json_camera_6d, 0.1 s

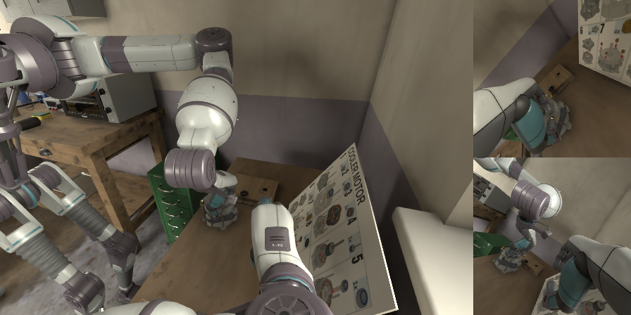R 62 163 439, 11 42 90, 7 -91 42, 19, tips 24 31 133, 25 86 135, 8 54 93. L -47 154 645, -11 81 57, -44 47 -76, 4, tips 24 -41 134, 26 -75 136, 9 -54 92. Base. Camera 535, -4 -86 -51
{"right": {"position": [0.062, 0.163, 0.439], "rotation": [-0.992, -0.021, 0.126, 0.072, -0.907, 0.415], "gripper": 0.019, "thumb": [0.024, 0.031, 0.133], "index": [0.025, 0.086, 0.135], "middle": [0.008, 0.054, 0.093]}, "left": {"position": [-0.047, 0.154, 0.645], "rotation": [0.892, 0.336, -0.304, -0.439, 0.474, -0.763], "gripper": 0.004, "thumb": [0.024, -0.041, 0.134], "index": [0.026, -0.075, 0.136], "middle": [0.009, -0.054, 0.092]}, "base": [0.000, 0.000, 0.000]}

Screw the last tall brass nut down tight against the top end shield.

{"right": {"position": [0.062, 0.164, 0.439], "rotation": [-0.992, -0.022, 0.126, 0.072, -0.907, 0.415], "gripper": 0.019, "thumb": [0.024, 0.030, 0.133], "index": [0.025, 0.086, 0.135], "middle": [0.008, 0.055, 0.093]}, "left": {"position": [-0.049, 0.155, 0.644], "rotation": [0.870, 0.358, -0.340, -0.481, 0.464, -0.743], "gripper": 0.000, "thumb": [0.024, -0.044, 0.134], "index": [0.027, -0.072, 0.136], "middle": [0.009, -0.054, 0.092]}, "base": [0.000, 0.000, 0.000]}
